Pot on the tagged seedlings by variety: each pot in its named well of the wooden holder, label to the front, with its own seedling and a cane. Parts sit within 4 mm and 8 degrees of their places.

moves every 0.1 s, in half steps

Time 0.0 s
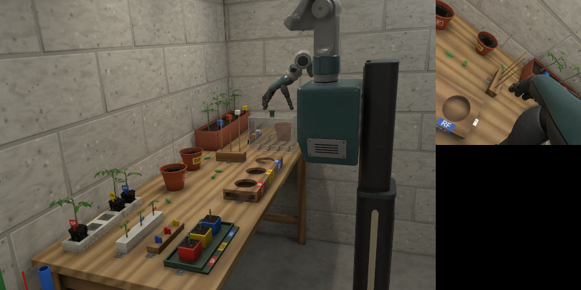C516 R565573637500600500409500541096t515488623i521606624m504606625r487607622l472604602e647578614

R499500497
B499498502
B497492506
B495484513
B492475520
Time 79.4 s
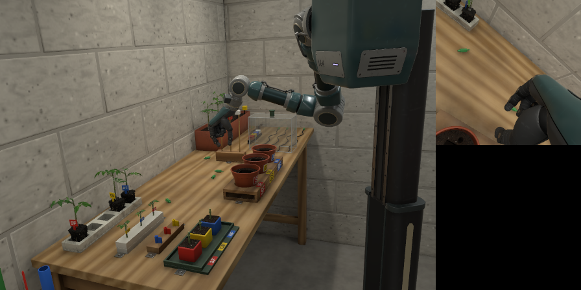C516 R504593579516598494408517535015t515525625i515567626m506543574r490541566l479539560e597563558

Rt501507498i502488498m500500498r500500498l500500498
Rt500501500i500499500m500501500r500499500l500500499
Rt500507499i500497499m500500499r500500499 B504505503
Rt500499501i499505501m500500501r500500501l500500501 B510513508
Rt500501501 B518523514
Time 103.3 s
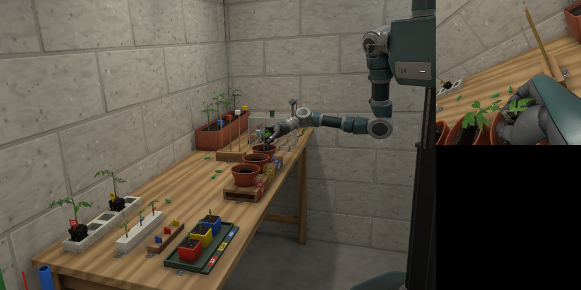C516 R549608626452541423417506555009t515530624i516564625m506544567r490542560l478540555e668594616

Rm500500505r500498504
Rm500501504r500498503
R505498507r500500502l500500502
R513498515m500500502r500500502e513494529
R520498528i499499500e525486548
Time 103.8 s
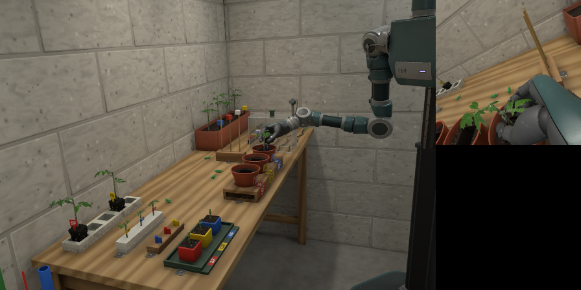C516 R550608628452541423417506555009t515530624i516564625m507543574r490540565l478539560e669594618

R526498537r500501501e531480560
R531496546l501500500e537474569
R533492547e539468575
R525476535e533466570
R515456519e525468559
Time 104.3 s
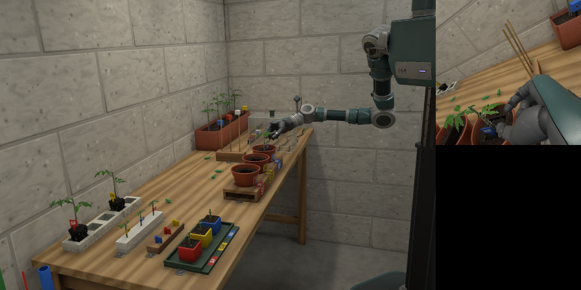C516 R557605639452541423417506555008t515530624i515564625m507543574r490540566l479539560e679586636

R508434506e515474547
R503418499e507480537
R500420496500498500500e499484529
R500432496
R501452498
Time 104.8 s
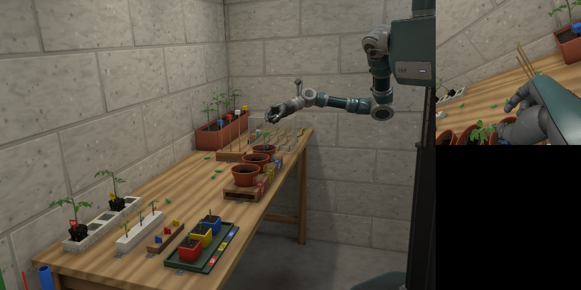C516 R558586641452541423417506555008t515530624i515564625m507543574r490540566l479539560e681581645

R502472496
R501486498
R499494497
hold
hold
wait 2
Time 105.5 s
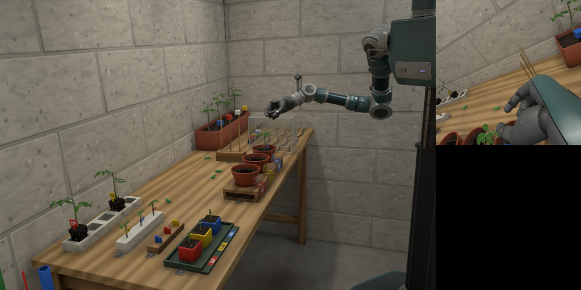C516 R558583641452541422417506555008t515530624i515564625m507543574r490540566l479539560e681580646

hold
R500500496
hold
R501500498
hold
R501500498
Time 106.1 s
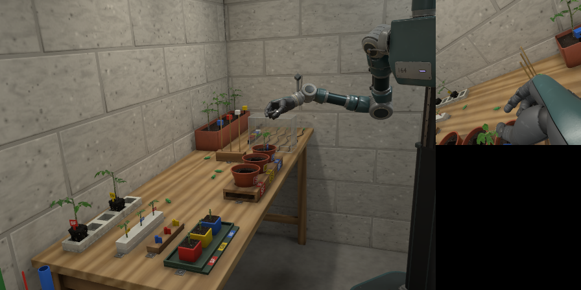C516 R558583640452541422417506555008t515530624i515564625m507543574r490540566l479539560e681580646

B503498503
B510493510
B520486521
B530479532
B539473542
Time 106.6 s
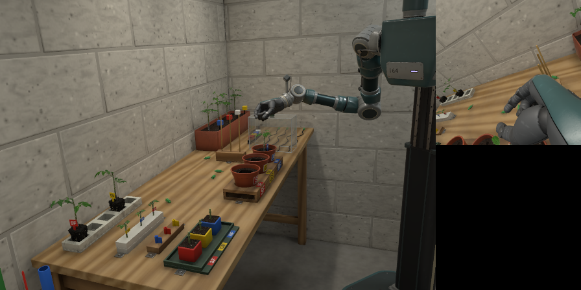C516 R542583633458541419413506549008t515530624i515564625m507543574r490540566l479539560e667580648

B546469549
B550466553
B553465555
B553465556
B552466555
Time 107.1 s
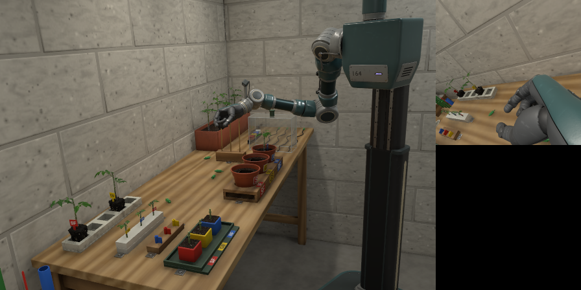C516 R499583606475541412405506530008t515530624i515564625m507543574r490540566l479539560e621580646

B547468551
B541472544
B533477536
B524483526
B514490516
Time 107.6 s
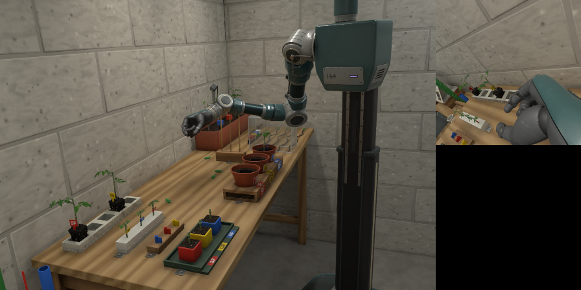C516 R473583582488541410401506516008t515530624i515564625m507543574r490540566l479539560e585580638

hold
hold
hold
hold
hold
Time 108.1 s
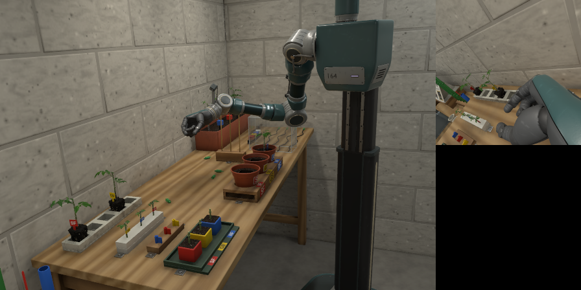C516 R473583582488541410401506516008t515530624i515564625m507543574r490540566l479539560e583580638

hold
hold
hold
hold
R491496500
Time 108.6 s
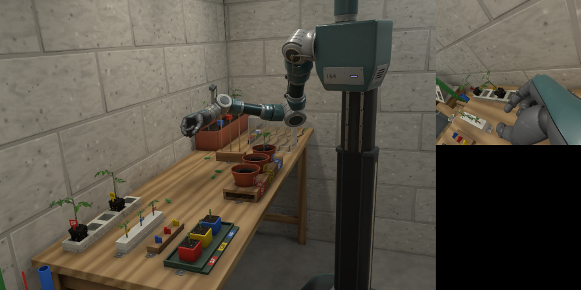C516 R473583582488541410401506516008t515530624i515564625m507543574r490540566l479539560e583580638

R479490501
R459484502503502499500
R438478503504506500500
R418474495506506501500
R406474487507508499500
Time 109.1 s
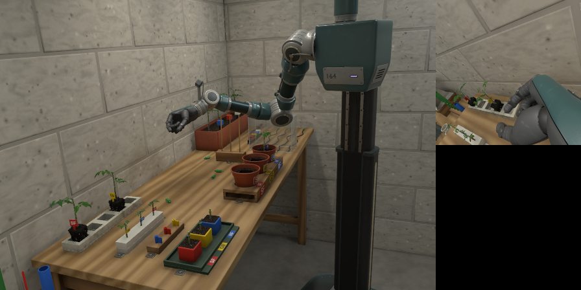C516 R456578582485544411402505519008t515530624i515564625m507543574r490540566l479539560e569579639

R401480474509510500500
R403486461509510500500
R407496450509512500500
R415510443509512500500
R429528441511512501500
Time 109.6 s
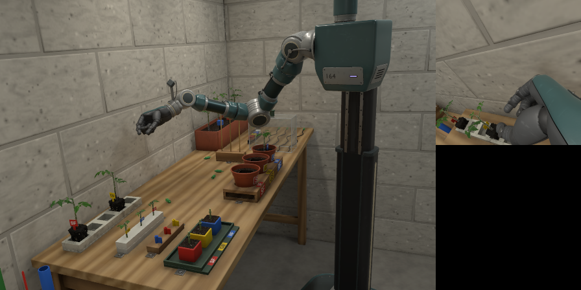C516 R430578571477551417404504529008t515530624i515564625m507543574r490540566l479539560e543576630

R443546443511512501500
R461560448509512500500
R476572453507510499500
R484578456506508501500
R487578458506508501500
